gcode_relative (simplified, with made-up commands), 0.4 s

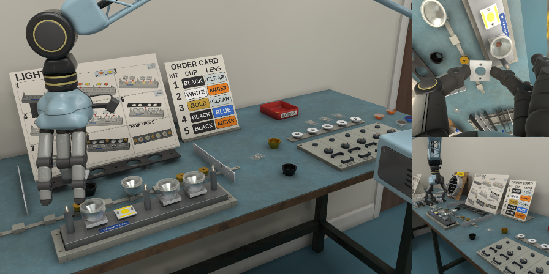R 497 692 931, -2 2 -100, -96 28 2, 33, tips 0 -29 175, 30 98 175, 0 27 177, -30 98 175. Base. Camera -289 663 1308, 88 -28 -39, -32 -95 -4

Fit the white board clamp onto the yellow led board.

G91 G1 X-35.8 Y-65.5 Z-11.4 A0.1 B-0.1 C19.7 S18.5
M100 (index) 0.0 -2.2 0.7
M100 (ring) 0.0 -3.8 2.1
